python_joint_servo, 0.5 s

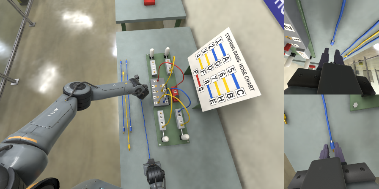R joints -24 25 -62 109 37 -68 3, 113 -72 48, 8 4 -100, 43 -90 0, 20. L joints 53 16 -95 60 -34 -52 -40, 588 152 78, 52 25 -82, -43 90 0, 20. Torso joints 626. Base. Camera 213 16 934, 35 11 -93, 29 -96 0
right.servo_j([-0.410, 0.438, -1.075, 1.911, 0.641, -1.194, 0.056])
right.gripper.move(0.020)
left.servo_j([0.932, 0.287, -1.667, 1.052, -0.600, -0.908, -0.699])
left.gripper.move(0.020)
torso.move(0.626)
base.move(0.000, 0.000, 0.000)

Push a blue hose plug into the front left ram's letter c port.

right.servo_j([-0.275, 0.289, -1.004, 1.840, 0.575, -1.670, 0.014])
left.servo_j([0.927, 0.297, -1.704, 1.100, -0.558, -0.963, -0.680])
